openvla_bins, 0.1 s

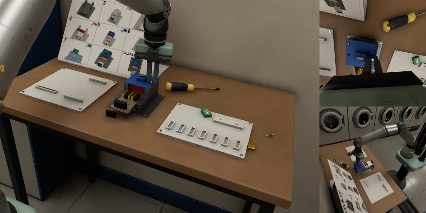R -24 -89 969, -8 85 52, 99 12 -5, 8. Camera 513, 7 -85 -52

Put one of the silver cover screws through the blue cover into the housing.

128 128 128 128 131 131 0
